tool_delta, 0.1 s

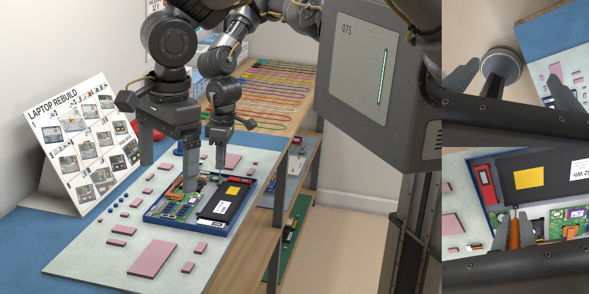R 28 677 1573, 0 100 0, -22 0 -98, 14. L -67 395 880, 0 100 0, -62 0 79, 110. Base. Camera 766, 2 37 93, 100 -4 0

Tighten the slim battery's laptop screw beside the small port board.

R500501502499500540486 L500501500 B500500500
